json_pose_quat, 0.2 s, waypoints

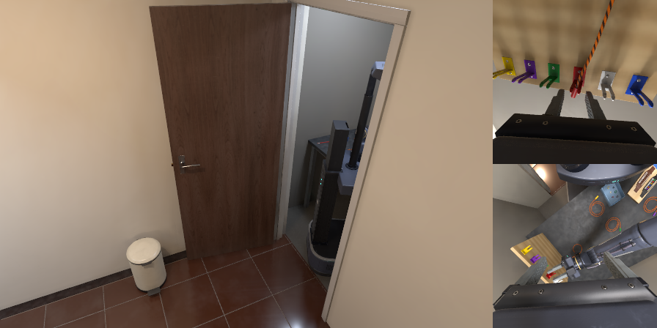R 412 -172 1312, 0 0 -100, 0 100 0, 110. L 588 -294 1118, 34 -93 12, 94 34 0, 40. Base. Camera -590 -1883 2210, -8 83 -56, 99 10 1
{"right": {"position": [0.412, -0.172, 1.312], "rotation": [0.001, 0.000, -1.000, -0.001], "gripper": 0.110}, "left": {"position": [0.588, -0.294, 1.118], "rotation": [0.613, 0.380, 0.543, -0.430], "gripper": 0.040}, "base": [0.000, 0.000, 0.000]}

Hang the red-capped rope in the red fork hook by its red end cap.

{"right": {"position": [0.412, -0.173, 1.312], "rotation": [0.000, 0.000, -1.000, 0.000]}, "left": {"position": [0.580, -0.269, 1.119], "rotation": [0.614, 0.380, 0.542, -0.430]}, "base": [0.001, 0.000, -0.001]}
